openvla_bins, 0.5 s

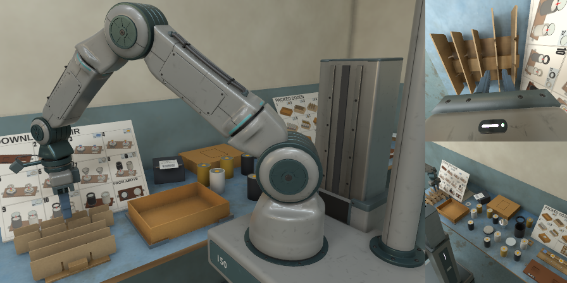R -389 185 788, 3 96 27, -54 -21 82, 26. Base. Camera 469, -3 -96 -27

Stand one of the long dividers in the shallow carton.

125 160 137 126 126 128 60 128 128 128
